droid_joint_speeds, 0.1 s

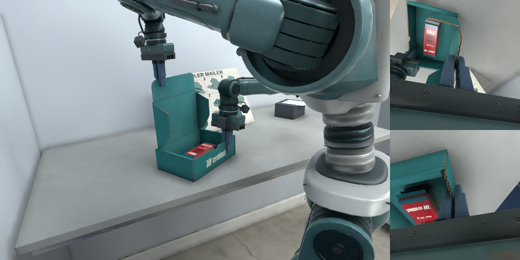R joints 41 40 -66 117 55 -89 -17, 353 -117 49, 2 13 -99, -100 9 0, 3. L joints 111 4 -109 64 116 -84 -41, 530 -5 293, 0 -1 -100, 100 -10 1, 5. Torso joints 493. Base. Camera -53 646 421, 54 -77 -33, -83 -56 -7

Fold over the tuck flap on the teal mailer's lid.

[0.01, -0.01, 0.00, -0.02, 0.00, 0.00, -0.01, 1.00, 0.14, 0.24, -0.06, 0.64, -0.32, 0.48, 0.41, 1.00, 0.000, 0.000, 0.000, 0.00]
